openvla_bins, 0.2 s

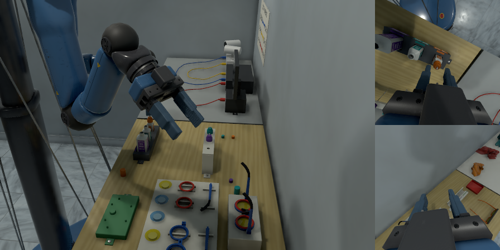R -4 0 652, 61 77 -19, -67 37 -65, 54. L -161 -62 1413, 0 87 49, -13 -49 86, 34. Base. Camera 766, 0 -87 -49

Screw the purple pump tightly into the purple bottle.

128 128 128 128 128 128 147 128 128 128 128 128 128 92 128 128 124
